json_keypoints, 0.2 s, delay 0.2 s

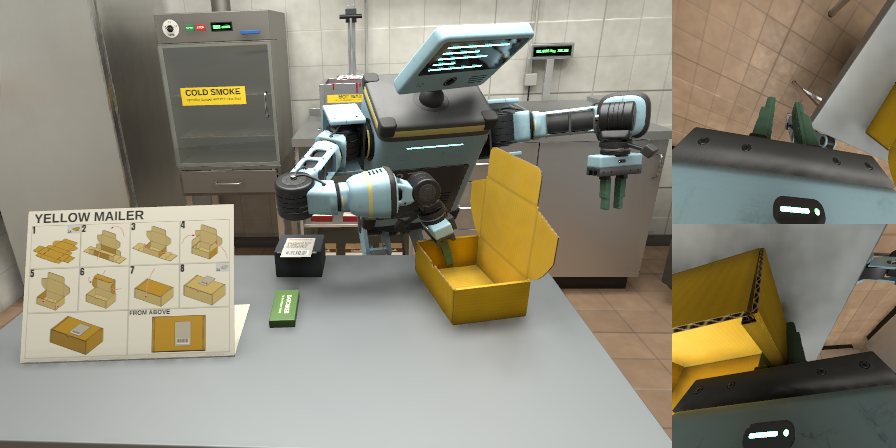R 410 -50 31, 1 35 -94, -100 4 0, 9. L 498 328 171, 17 -1 -99, -1 -100 1, 24. Base. Camera 1451 -527 583, -91 16 -37, 19 98 -4
{"right": {"points": [408.2, -91.7, 143.3, 424.1, -50.6, 30.7, 395.3, -49.5, 30.7]}, "left": {"points": [478.1, 329.4, 288.9, 497.8, 306.1, 170.7, 498.4, 350.6, 170.4]}, "base": [0.0, 0.0, 0.000]}

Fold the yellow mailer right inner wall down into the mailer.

{"right": {"points": [404.7, -42.7, 142.9, 432.8, -10.3, 30.4, 415.1, -1.1, 30.4]}, "left": {"points": [478.1, 329.5, 288.4, 497.8, 306.1, 170.3, 498.3, 350.6, 169.9]}}
